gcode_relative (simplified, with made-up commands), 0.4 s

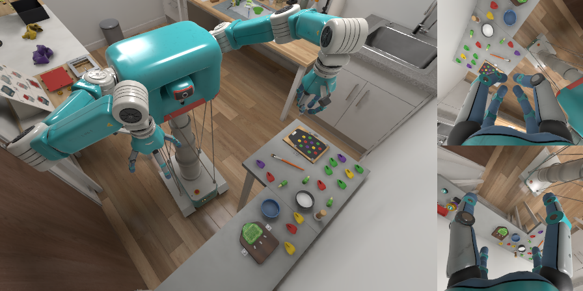R 409 -232 438, 0 0 -100, 0 100 0, 126, tips 0 -73 123, 72 0 123, 0 72 123, -72 0 123. L 548 206 505, 0 0 -100, 0 -100 0, 18, tips 0 16 123, 16 0 123, 0 -16 123, -16 0 123. Base. Camera 763 -262 965, -45 32 -83, 57 82 1

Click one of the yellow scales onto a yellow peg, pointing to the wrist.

T1 G91 G1 X-0.1 Y-0.9 Z-0.2
T2 G91 G1 X0.3 Y-1.0 Z-0.3 A0.0 B0.0 C0.0 S18.3
M100 (base) 29.2 8.5 -13.6
